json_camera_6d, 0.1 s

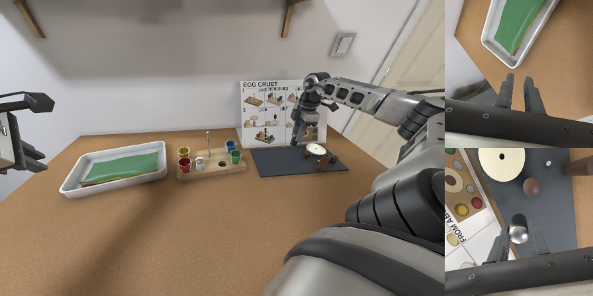R 309 -51 616, 0 79 61, 1 61 -79, 29. L -389 29 310, -29 44 85, 50 83 -25, 18. Base. Head -35 38. Camera 433, 0 -79 -61
{"right": {"position": [0.309, -0.051, 0.616], "rotation": [1.000, -0.008, 0.011, 0.013, 0.614, -0.789], "gripper": 0.029}, "left": {"position": [-0.389, 0.029, 0.310], "rotation": [0.814, -0.356, 0.458, 0.504, 0.826, -0.252], "gripper": 0.018}, "base": [0.000, 0.000, 0.000], "head": [-0.619, 0.658]}

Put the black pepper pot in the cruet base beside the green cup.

{"right": {"position": [0.291, -0.063, 0.600], "rotation": [1.000, -0.009, 0.011, 0.014, 0.613, -0.790], "gripper": 0.026}, "left": {"position": [-0.389, 0.029, 0.310], "rotation": [0.814, -0.356, 0.458, 0.504, 0.826, -0.252], "gripper": 0.018}, "base": [0.000, 0.000, 0.001], "head": [-0.618, 0.658]}
